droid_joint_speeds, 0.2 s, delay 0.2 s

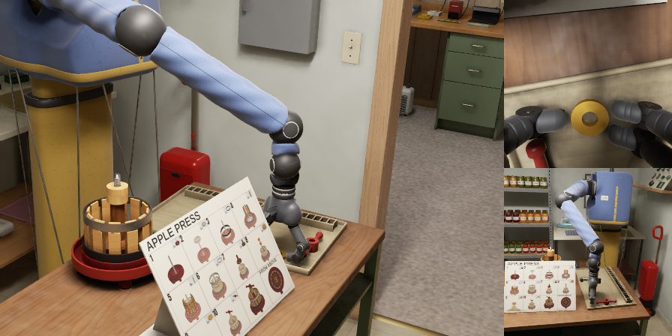R joints 87 15 -125 66 -55 10 -35, 904 -113 9, 1 0 -100, -100 -2 -1, 45, tips 0 -35 158, 15 33 160, -15 33 160. Torso joints 848. Camera 1909 -1496 948, -58 72 -37, 77 64 5

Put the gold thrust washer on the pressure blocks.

[0.00, 0.00, 0.00, 0.00, 0.00, 0.00, 0.00, 0.78, 0.000, 0.015, 0.000, 0.000, -0.013, 0.000, 0.000, -0.014, -0.001, 0.000]
